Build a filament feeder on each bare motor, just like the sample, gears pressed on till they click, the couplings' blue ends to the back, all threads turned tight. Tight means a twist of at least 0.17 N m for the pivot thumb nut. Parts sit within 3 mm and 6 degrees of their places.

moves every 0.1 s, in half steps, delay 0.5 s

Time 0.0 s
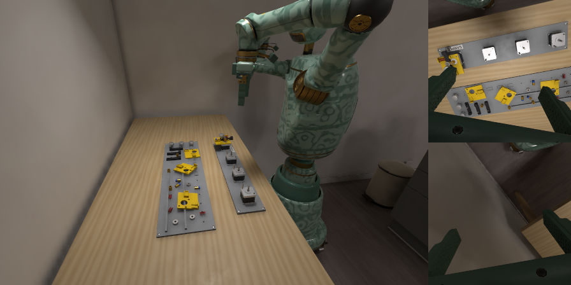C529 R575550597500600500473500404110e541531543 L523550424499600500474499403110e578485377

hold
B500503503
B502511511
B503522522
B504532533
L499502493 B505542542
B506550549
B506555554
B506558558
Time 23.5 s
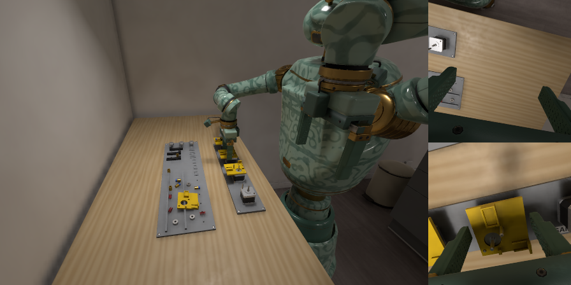C529 R512614437500600500484500599078e511565508 L546550327499600499517499401110e615486308

L498502490505498503500
L498506483511498506500
L496512478514498508500
L492516473518498509500
L488522471521498511500
L486530470525500513500
L481540472527502512500e510586451
L476550478529506513500e497598451
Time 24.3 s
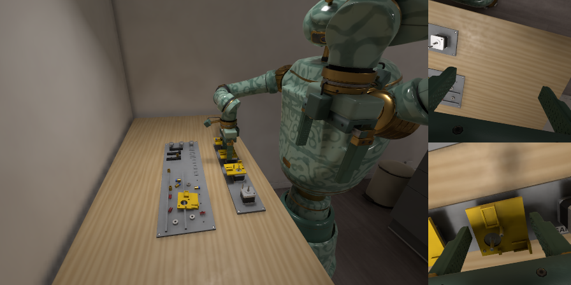C529 R512614437500600500484500599078e511565508 L545551325496600505518505402110e617491304

L465560486529510513500e485608451
L455566499529514513500e469614456
L445570514526520514500e454614464
L436572531526528516500e436612471
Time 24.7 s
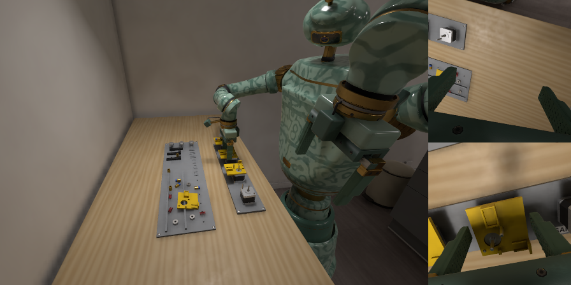C529 R512614437500600500484500599078e511565508 L543556319488597521517523404110e620506295

L429570548522534514500e417606481
L423570568516538513500e396594495
L418566586510544515500e383582508
L420558600504548514500e372560520
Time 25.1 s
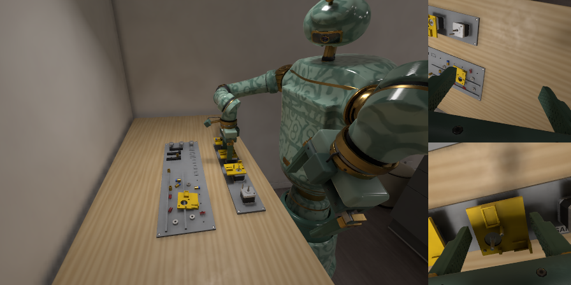C529 R512613436500600500484500599078e511565508 L535569317482589543506545411110e614529285

L425552607499552515500e368538531
L427542611492556516500e363520545
L433532609485558519500e367500554
L437522602478556520500e373482564
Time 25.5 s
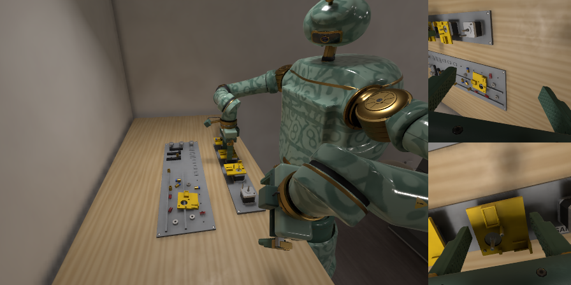C529 R512613436500600500484500599078e511565508 L519585328488580559479556420110e593549284

L441514589475554521500e384466569
L444504575473552522500e397456574
L447498560468550522500e416448573
L451490549468544522500e427442574
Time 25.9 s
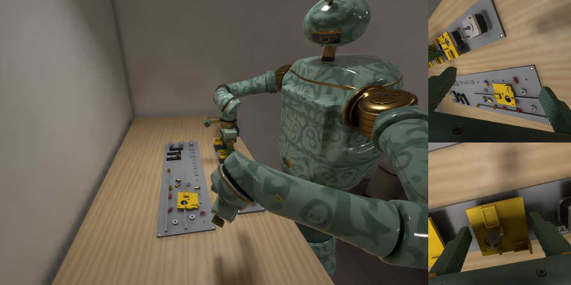C529 R512614436500600500484500599078e511565508 L503595351504580559444551435110e565555293

L454486539468540522500e443442569
L459484530469536520500e454444566
L464482521471530516500e466450559
L469482515475524514500e475458550
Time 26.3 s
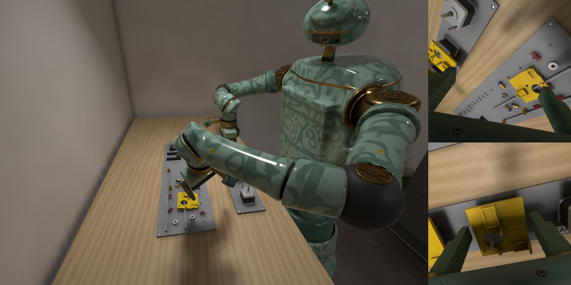C529 R512614437500600500484500599078e511565508 L491598368512591540416531455110e543546309

L475482509480518512500e484466539
L483486507485514508500e488476530
L489490503490508506500e492486519
Le500492504
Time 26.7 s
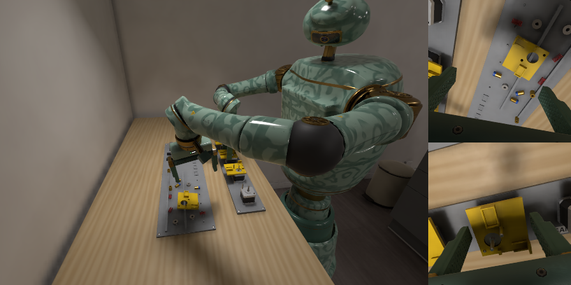C529 R512614437500600500484500599078e511565508 L482595376507599515403510477110e533535323

hold
hold
hold
R502482501 L496518503499500506460
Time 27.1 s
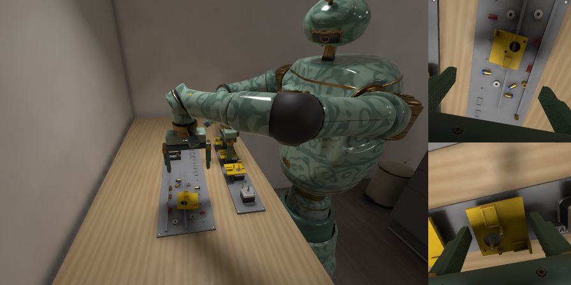C529 R512614437500600500484500599078e511565508 L477592378501600501401501488110e530529330

R502458501 L494540503498500512460
R499426506 L490570506497500519460
R494406515 L487590507495498522460
R486410538 L491580504496498516475
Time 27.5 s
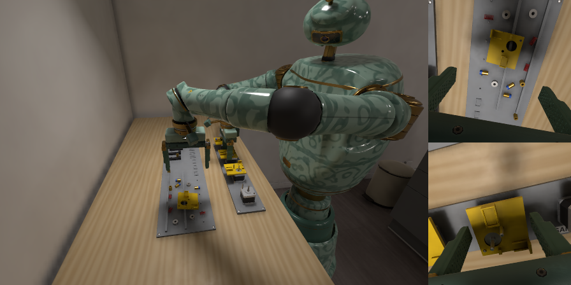C529 R512614437500600500484500599078e511565508 L477592378500600500401500489110e530529330

R479432561 L496554503498500508500
R469458583 L499528502
R465484595
R462496602
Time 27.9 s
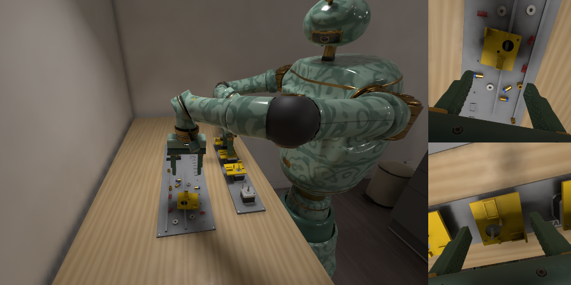C529 R512603437500600500484500599078e509557509 L475602379490599498401490489037e529536329

R462500605
R461500604
R463500600
R462498602
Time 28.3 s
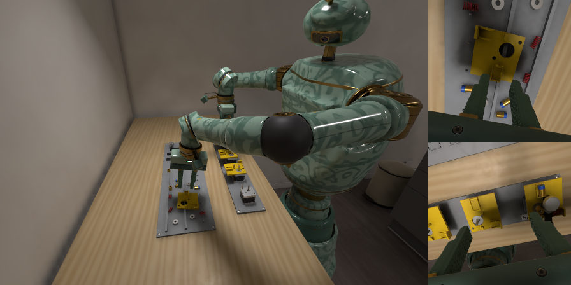C529 R506590451500600499484501599078e515549523 L473612379485599496402484489028e529541329

R463498600
R465500595
R469500583
R478500558
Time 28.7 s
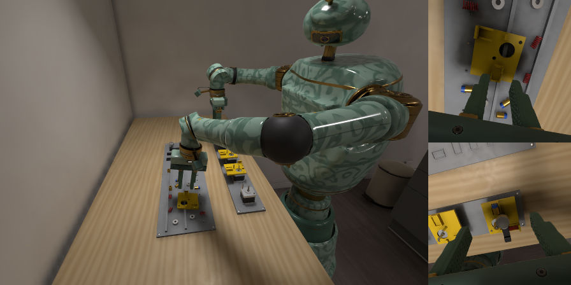C529 R499590472500600499484501599078e528546539 L473612379485599496402484489028e529541329

R486498538
R495498518
hold
hold
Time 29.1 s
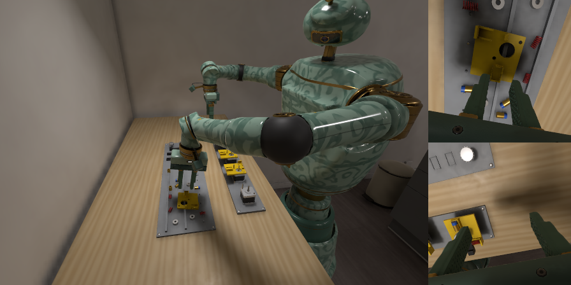C529 R491590493500600499484501599078e539544547 L473612379485599496402484489028e529541329

hold
hold
hold
L503498499
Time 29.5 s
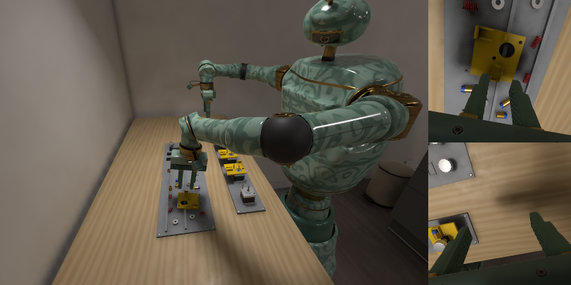C529 R489590500500600500484500599078e541543548 L473612379485599496402484489028e529541329

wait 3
L500508500501500503500
L500518500
L500524500
L500524500
L502524501
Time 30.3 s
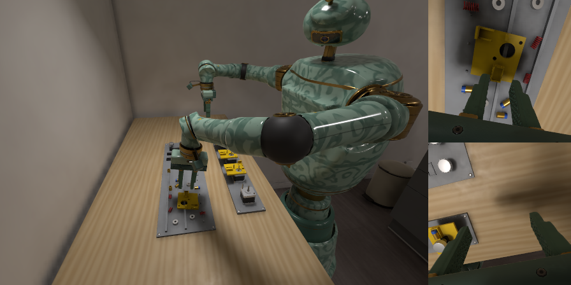C529 R489590500500600500484500599078e541543548 L474612379485599496402484489028e529541329

L502520501
L500514500
L501508498
hold
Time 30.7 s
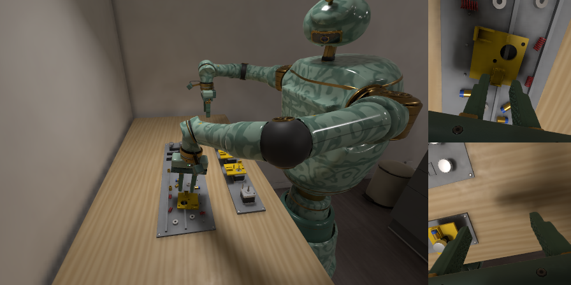C529 R489590500500600500484500599078e541543548 L473617379484599497402483489028e529544329

hold
L502500501500500500479
hold
hold
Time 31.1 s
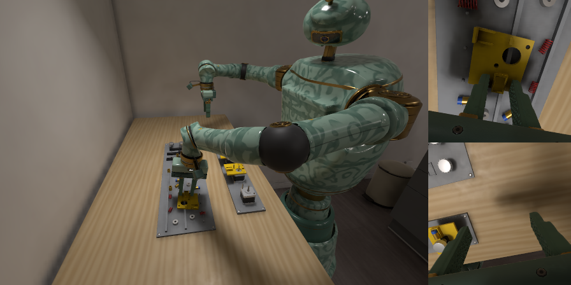C529 R489590500500600500484500599078e541543548 L473620379484599497402483488028e529546330

hold
hold
hold
L500480500
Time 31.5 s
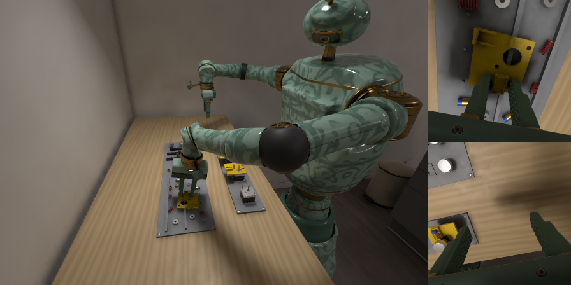C529 R489590500500600500484500599078e541543548 L473620379484599497402483488016e529546330

L502460501
L504430500500496500500
L510412498500490500500
L531424496502468496500e508436489
L555452495504444493500
L576476493505420491500
L589492491505406491500
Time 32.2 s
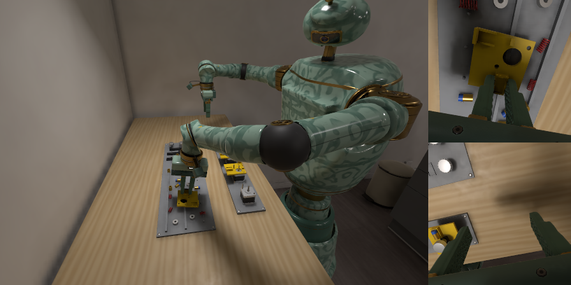C529 R489590500500600500484500599078e541543548 L474615379483599497402483488015e529541328

L595500492507398490500
L597500493509396491500
L596500494508396493500
L593500495509398496500
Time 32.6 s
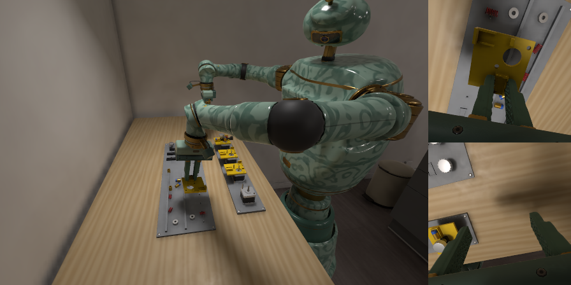C529 R489590500500600500484500599078e541543548 L481602379486599495409486461015e532529325

L582500496509412496500
L564502495508430498500
L538510497505458498500
L518514500503482499500
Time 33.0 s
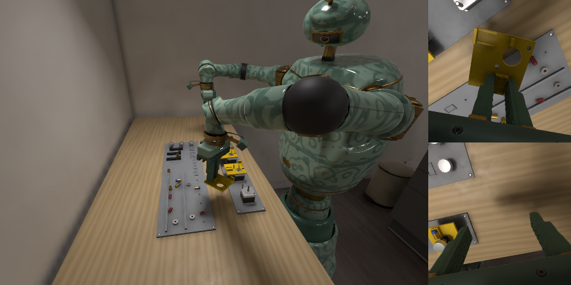C529 R489590500500600500484500599078e541543548 L500602377495600495457493410015e537520320

L506510501
L502504501
L500500500500500500500
hold
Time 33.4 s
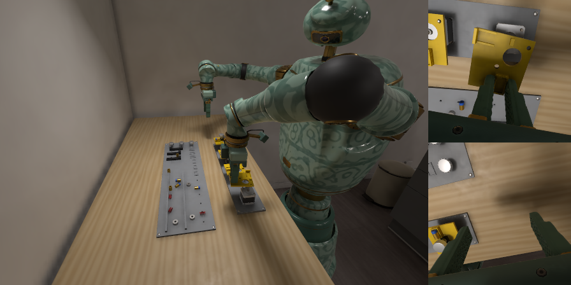C529 R489590500500600500484500599078e541543548 L515602376498600500513500401015e541516316

hold
L503504499
L501510498
L501512498
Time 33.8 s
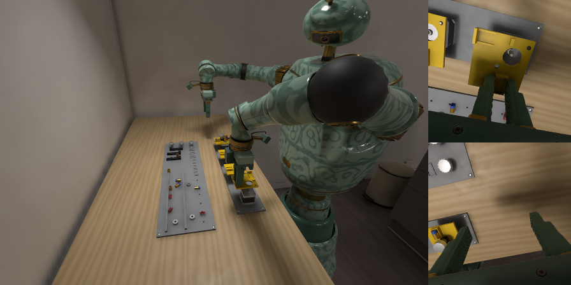C529 R489590500500600500484500599078e541543548 L516604376499600500517500401015e541517316

L500512500
L502512501
L502514501
L500514500
L501516498
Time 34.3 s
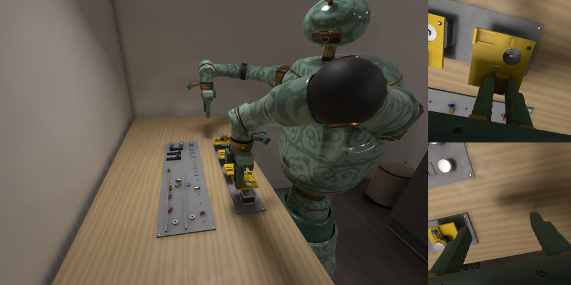C529 R489590500500600500484500599078e541543548 L516605376499600500517500401015e541518316

L501514498
L500512500
L502508501
L502504501
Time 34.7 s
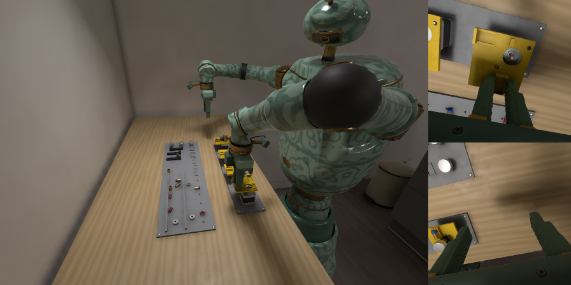C529 R489590500500600500484500599078e541543548 L516608376499600500517500401015e540520317

hold
L500500500
hold
hold
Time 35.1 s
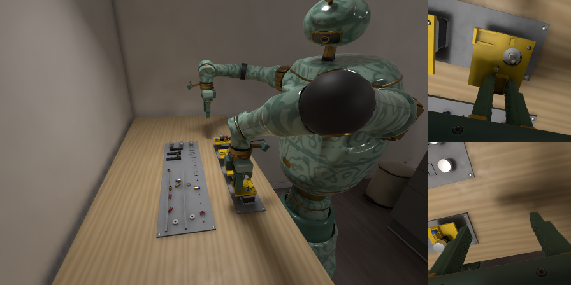C529 R489590500500600500484500599078e541543548 L516611376499600500517500401015e539522317

L501500498500500500511
hold
hold
hold
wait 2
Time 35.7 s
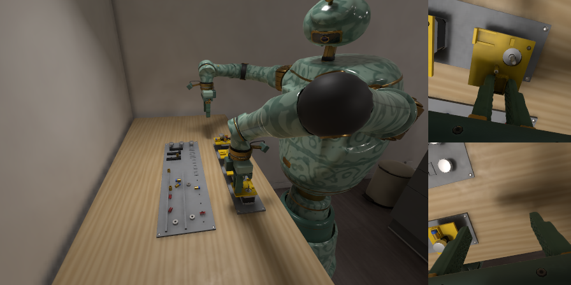C529 R489590500500600500484500599078e541543548 L516612376499600500517500401015e539522317

L500484500
L500470500
L500470500
L499480497500500500492
L485492490
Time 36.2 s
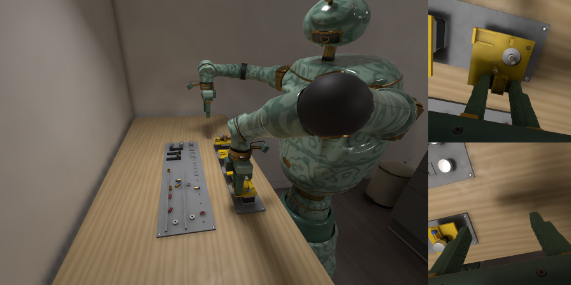C529 R489590500500600500484500599078e541543548 L516612376499600500517500401026e539522317

L467498480
L444500468500498500500
L427500459500496500500
L418500454
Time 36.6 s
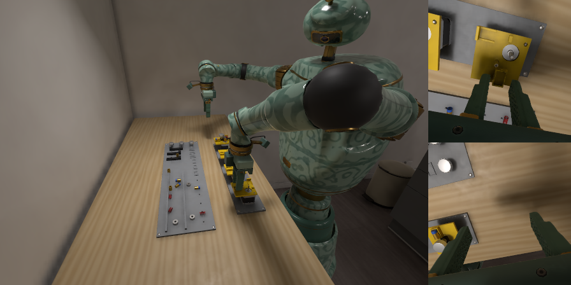C529 R489590500500600500484500599078e541543548 L516607376499600500517500401022e541518316

L414504452499498502500
L429522460499498502500
L448540470
L471542482
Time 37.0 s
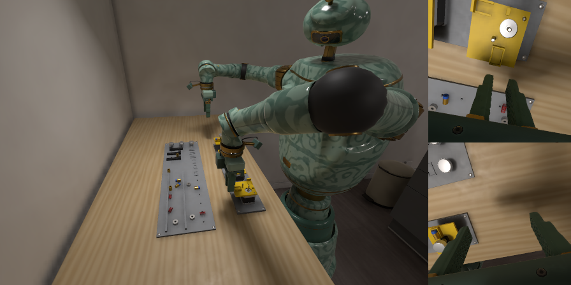C529 R489590500500600500484500599078e541543548 L506607370499600500518500402018e541521315

L488534493
L498518499499498502500
hold
hold
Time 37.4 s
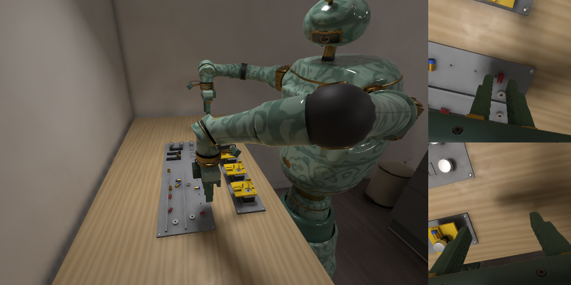C529 R489590500500600500484500599078e541543548 L491611362499600500520500402018e539527315

L500508500
L500516500
L502522501e494506506
L502522501
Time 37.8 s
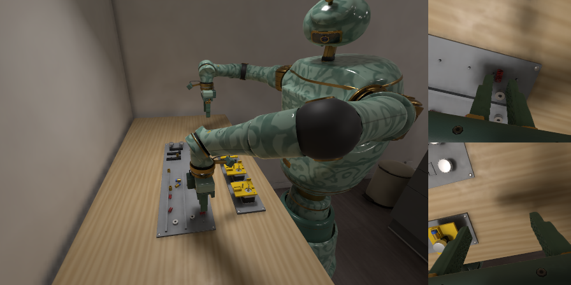C529 R489590500500600500484500599078e541543548 L489615361499600500520500402018e538530316

L502522501
L502518501
L500512500
L500506500
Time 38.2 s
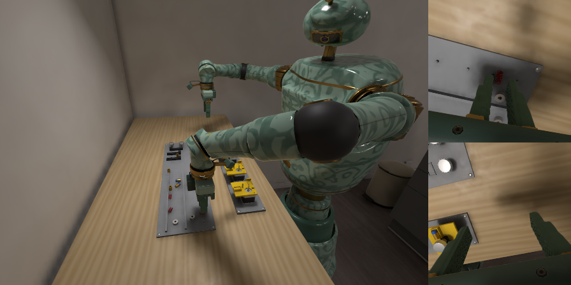C529 R489590500500600500484500599078e541543548 L489618361499600500521500402018e537531317

hold
L502502501500500500482
hold
hold
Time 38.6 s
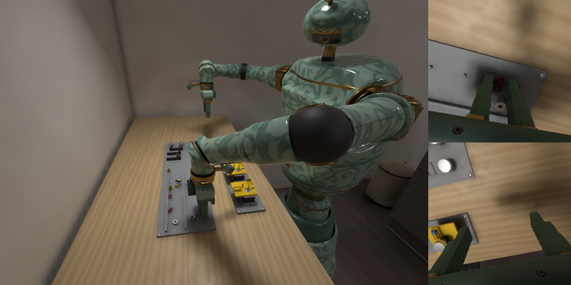C529 R489590500500600500484500599078e541543548 L489622361499600500520500402018e536533317

L501502498
hold
hold
hold
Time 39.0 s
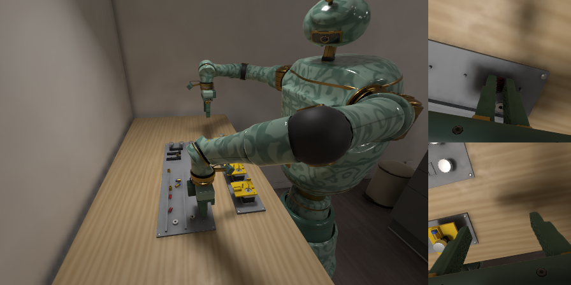C529 R489590500500600500484500599078e541543548 L489622361499600500520500402009e536533317

L501482498
L502460501500502500500
L507432504500508500500
L513416509500514500500
L512442507500512500500
L505478503
hold
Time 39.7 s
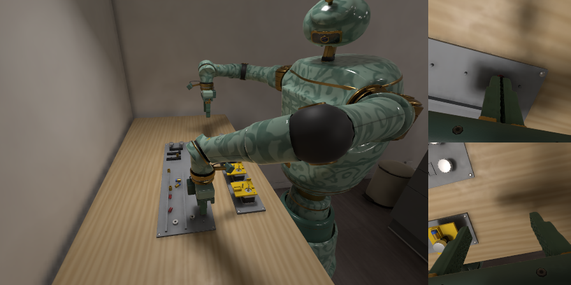C529 R489590500500600500484500599078e541543548 L489619361499600500520500402000e537531317

L500500500500500500519
L497512496500494500500
L491526491501488498500
L490538490499488497500
